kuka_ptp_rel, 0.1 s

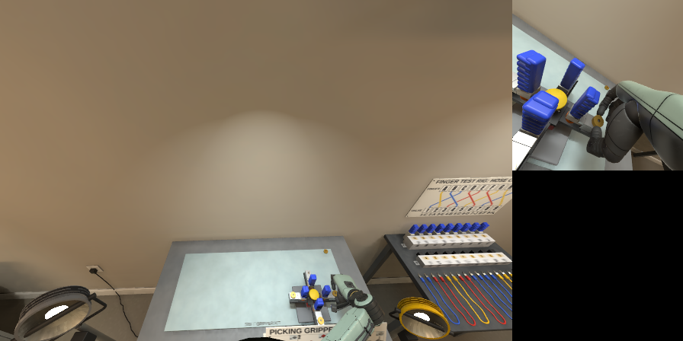R joints 52 10 76 31 -64 -58, 482 -335 110, 0 0 -100, 100 -2 0, 13, tips 21 34 129, 25 78 131, 8 54 89, -13 49 79. Torso joints 835. Base. Camera 117 6 1071, 80 5 -60, 7 -100 0

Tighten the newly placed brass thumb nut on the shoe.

GRIP(9.1)
SET_thumb({thumb_x -4.2, thumb_y 1.6, thumb_z 0.1})
SET_index({index_x 4.0, index_y -2.2, index_z 0.1})
